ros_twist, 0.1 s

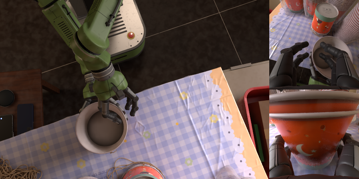R 615 -139 52, 99 -12 -9, -12 -99 0, 126, tips 18 -80 143, 18 77 144, -18 74 147, -18 -76 146. L 614 -61 179, 71 6 -70, 20 -97 12, 30, tips 18 23 147, 18 -23 147, -18 -23 147, -18 23 147. Camera 675 -47 954, -15 6 -99, 34 94 0

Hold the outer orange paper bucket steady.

right_twist: {linear: {x: 0.000, y: 0.000, z: 0.000}, angular: {x: 0.00, y: 0.00, z: 0.00}}
right_gripper: {position: 0.126}
right_thumb: {thumb_x: 0.000, thumb_y: 0.000, thumb_z: 0.000}
right_index: {index_x: 0.000, index_y: 0.000, index_z: 0.000}
right_middle: {middle_x: 0.000, middle_y: 0.000, middle_z: 0.000}
right_ring: {ring_x: 0.000, ring_y: 0.000, ring_z: 0.000}
left_twist: {linear: {x: 0.033, y: 0.003, z: -0.034}, angular: {x: 0.00, y: 0.00, z: 0.00}}
left_gripper: {position: 0.030}
left_thumb: {thumb_x: 0.000, thumb_y: 0.000, thumb_z: 0.000}
left_index: {index_x: 0.000, index_y: 0.000, index_z: 0.000}
left_middle: {middle_x: 0.000, middle_y: 0.000, middle_z: 0.000}
left_ring: {ring_x: 0.000, ring_y: 0.000, ring_z: 0.000}
